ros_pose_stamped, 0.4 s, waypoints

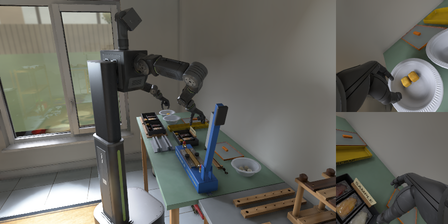R 345 -353 145, 0 -1 -100, 94 -34 0, 75, tips 13 -4 105, 20 83 106, 6 83 105, -9 34 55, -18 33 50. L 582 181 74, 0 -1 -100, -91 42 0, 21, tips 12 -16 105, 12 -62 106, 5 -37 63, -8 -34 56, -18 -33 51. Base. Camera -684 -1139 652, 66 68 -32, 71 -71 -2
right_pose: {position: {x: 0.3453, y: -0.3525, z: 0.1453}, orientation: {x: 0.818, y: 0.575, z: -0.002, w: 0.002}}
right_gripper: {position: 0.0745}
right_thumb: {thumb_x: 0.0130, thumb_y: -0.0040, thumb_z: 0.1047}
right_index: {index_x: 0.0205, index_y: 0.0832, index_z: 0.1056}
right_middle: {middle_x: 0.0056, middle_y: 0.0831, middle_z: 0.1052}
right_ring: {ring_x: -0.0087, ring_y: 0.0339, ring_z: 0.0552}
right_little: {little_x: -0.0183, little_y: 0.0329, little_z: 0.0498}
left_pose: {position: {x: 0.5818, y: 0.1806, z: 0.0744}, orientation: {x: 0.537, y: -0.844, z: 0.005, w: 0.004}}
left_gripper: {position: 0.0207}
left_thumb: {thumb_x: 0.0125, thumb_y: -0.0161, thumb_z: 0.1047}
left_index: {index_x: 0.0124, index_y: -0.0622, index_z: 0.1057}
left_middle: {middle_x: 0.0053, middle_y: -0.0365, middle_z: 0.0627}
left_ring: {ring_x: -0.0083, ring_y: -0.0343, ring_z: 0.0557}
left_little: {little_x: -0.0180, little_y: -0.0329, little_z: 0.0505}
base: {forward: 0.0000, left: 0.0000, turn_left: 0.000}

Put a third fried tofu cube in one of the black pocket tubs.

right_pose: {position: {x: 0.3448, y: -0.3614, z: 0.1420}, orientation: {x: 0.818, y: 0.575, z: 0.002, w: -0.002}}
right_gripper: {position: 0.0744}
right_thumb: {thumb_x: 0.0131, thumb_y: -0.0039, thumb_z: 0.1048}
right_index: {index_x: 0.0204, index_y: 0.0831, index_z: 0.1056}
right_middle: {middle_x: 0.0055, middle_y: 0.0832, middle_z: 0.1052}
right_ring: {ring_x: -0.0088, ring_y: 0.0340, ring_z: 0.0544}
right_little: {little_x: -0.0181, little_y: 0.0330, little_z: 0.0498}
left_pose: {position: {x: 0.5814, y: 0.1721, z: 0.0765}, orientation: {x: 0.537, y: -0.844, z: 0.001, w: 0.000}}
left_gripper: {position: 0.0202}
left_thumb: {thumb_x: 0.0124, thumb_y: -0.0161, thumb_z: 0.1047}
left_index: {index_x: 0.0127, index_y: -0.0612, index_z: 0.1051}
left_middle: {middle_x: 0.0053, middle_y: -0.0367, middle_z: 0.0623}
left_ring: {ring_x: -0.0083, ring_y: -0.0344, ring_z: 0.0556}
left_little: {little_x: -0.0180, little_y: -0.0331, little_z: 0.0497}
base: {forward: -0.0014, left: -0.0021, turn_left: -0.003}
